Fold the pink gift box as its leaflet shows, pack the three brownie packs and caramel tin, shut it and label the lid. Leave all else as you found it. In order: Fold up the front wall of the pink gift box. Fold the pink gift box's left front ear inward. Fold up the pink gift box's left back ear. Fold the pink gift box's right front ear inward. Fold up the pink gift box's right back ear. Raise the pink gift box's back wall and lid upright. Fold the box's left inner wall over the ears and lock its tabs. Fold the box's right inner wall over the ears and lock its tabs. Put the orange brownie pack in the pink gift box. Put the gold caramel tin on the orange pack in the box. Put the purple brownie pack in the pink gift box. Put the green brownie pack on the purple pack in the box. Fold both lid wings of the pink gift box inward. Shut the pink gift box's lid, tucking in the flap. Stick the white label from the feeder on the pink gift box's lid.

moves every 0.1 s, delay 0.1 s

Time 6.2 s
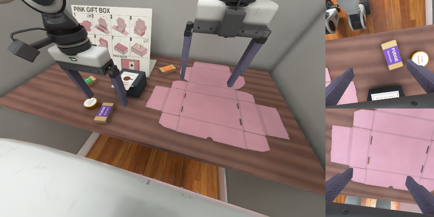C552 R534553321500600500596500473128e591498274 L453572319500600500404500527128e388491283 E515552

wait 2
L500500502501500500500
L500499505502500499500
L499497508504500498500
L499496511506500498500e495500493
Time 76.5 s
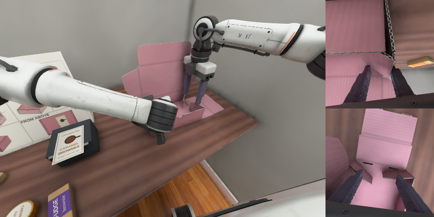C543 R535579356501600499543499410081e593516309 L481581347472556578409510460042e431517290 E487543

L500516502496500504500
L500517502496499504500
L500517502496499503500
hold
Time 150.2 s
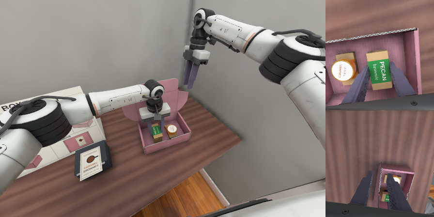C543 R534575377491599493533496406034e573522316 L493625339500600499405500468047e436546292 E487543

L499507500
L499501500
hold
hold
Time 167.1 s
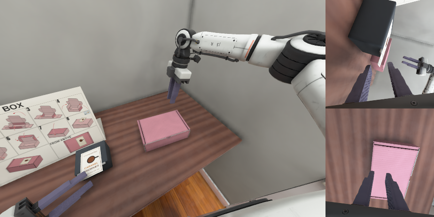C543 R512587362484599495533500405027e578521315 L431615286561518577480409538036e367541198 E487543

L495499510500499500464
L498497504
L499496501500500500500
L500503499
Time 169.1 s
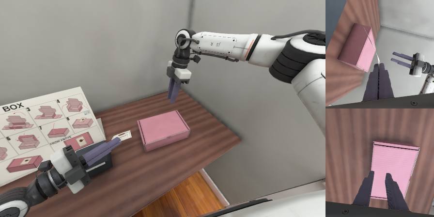C543 R512587362484599495533500405027e578520315 L463594314566518573482410539000e366547225 E487543

L547500535500502501500e519509571
L549500536
L549500537500502500500
L549499537500502500500
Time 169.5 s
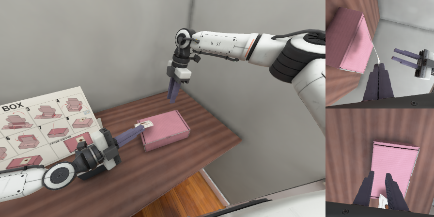C543 R511587362484599495533500405027e578520315 L485593329569518570484409539000e376549254 E487543

L547499536500502500500
L542501531
L533503525500501501500
L518502515
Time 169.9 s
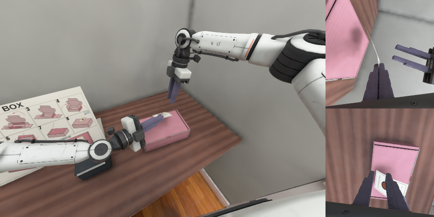C543 R511587362484599495533500405027e578520315 L504593342571518568485409540000e392549273 E487543

hold
hold
L499500500
R499505499 L500502500
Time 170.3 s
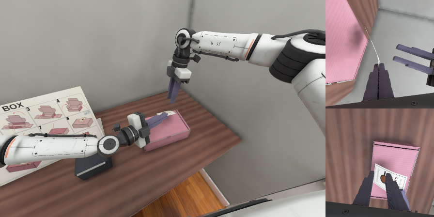C543 R511587362484599495533500405027e578520315 L505593343571518568485409540000e394549274 E487543

R495522494499499500500 L500510499
R491539488 L500517498
R489547485500499500500 L502520496
R491543486 L503521493
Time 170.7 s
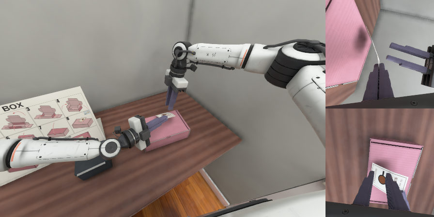C543 R508601357484599494534499406027e578526316 L505599342571518568486409540000e394554274 E487543

R495525491 L503521492
L503520492
R500500500 L503518493
R500501500 L502516495500500500512
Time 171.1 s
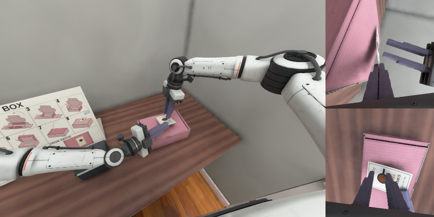C543 R507607355484599494534500406027e578529316 L507608339571518568486409539000e396561273 E487543

R499506500
R498511499
R497514498 L500499500
R497514498 L500499500
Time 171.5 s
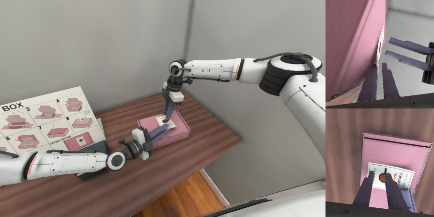C543 R506611355484599494534500406027e577531316 L507610339571518568485409539012e396562272 E487543

R497514498e496502501 L500498500
R497512498e496501501 L500498498
R498507498e500503500 L501498490501500500500
R499505498e501504500 L503498482503500501505
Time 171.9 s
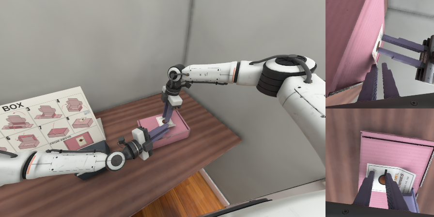C543 R505615355484599495534501406027e576532317 L507609337571518569485409539012e396562272 E487543

R502497494e505499499 L505498476503500501500
R506489489e511493497 L505494474503500501519
R509488484e517491495 L505482474
R509494479 L505469475501500500538
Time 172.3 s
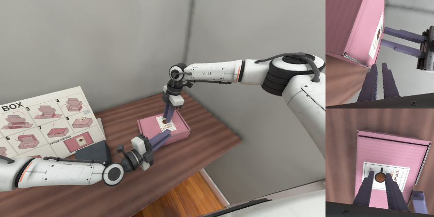C543 R508611350484599494534500406027e581529315 L509605326570516569487407535029e395562271 E487543

R506503482 L503459479
R502510488 L502457485
R500514494 L501473493
R498514497 L501491498
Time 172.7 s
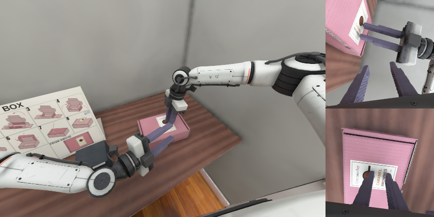C543 R509615344484599494534500406027e584530314 L510590319570516569487407535050e392552273 E487543

R498509500
R500503500499499500503 L500501501
R506485503499499501500
R514465507500498501516
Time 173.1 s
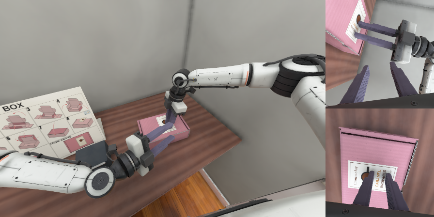C543 R510613345484598494534500406030e586530314 L510590319570516569487407535050e393552272 E487543

R525456512502495502500
R532461515502492503517
R536467519502490503500
R534472519503490503500e519491489
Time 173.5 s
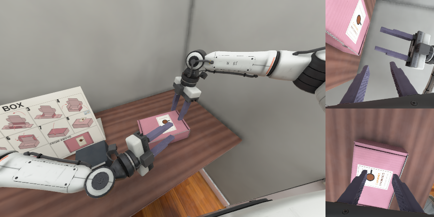C543 R523596351480598496544505410060e596525309 L510590319570516569487407535050e392552273 E487543

R521483511502494501500e511494493
Re503498498
hold
R499501500500500500500
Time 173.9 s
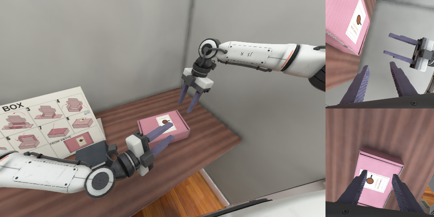C543 R528592354479598496549507413060e599523307 L510590319570516569487407535050e393552272 E487543

hold
hold
hold
hold
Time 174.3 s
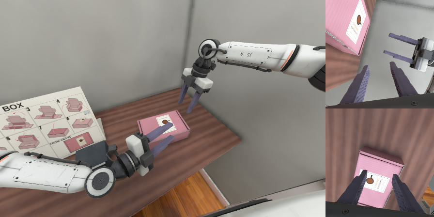C543 R528592354479598496549507413060e599523307 L510590319570516569487407535050e393552273 E487543

hold
hold
hold
hold
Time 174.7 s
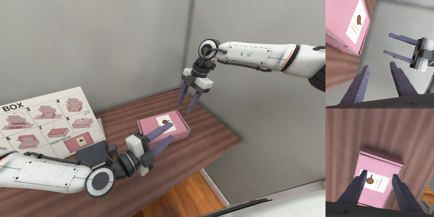C543 R528592354479598496549507413060e599523307 L510590319570516569487407535050e393552273 E487543

done
